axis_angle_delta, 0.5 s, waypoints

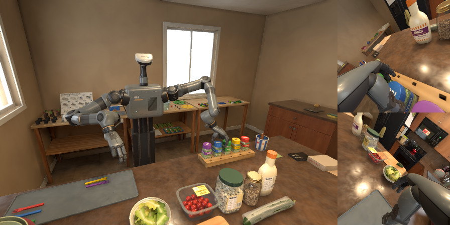R 520 -217 203, 1 1 -100, 94 35 1, 70, tips 17 3 124, 27 90 125, 6 90 125, -13 40 67. L 436 463 126, 1 -1 -100, -50 -87 0, 69, tips 17 -4 124, 27 -90 125, 6 -90 124, -13 -40 67. Base. Camera 1308 -194 701, -90 29 -32, 30 95 1

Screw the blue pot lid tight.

right position: 0.0 0.0 0.0; gripper: 7.0; thumb: 0.0 0.0 0.0; index: 0.0 0.0 0.0; middle: 0.0 0.0 0.0; ring: 0.0 0.0 0.0
left position: -0.9 -0.3 0.1; rotation: 0.39 -0.15 -0.91 0.3; gripper: 6.9; thumb: 0.0 0.0 0.0; index: 0.0 0.1 0.0; middle: 0.0 0.0 0.0; ring: 0.0 0.0 0.0
base: 0.0 0.0 0.0
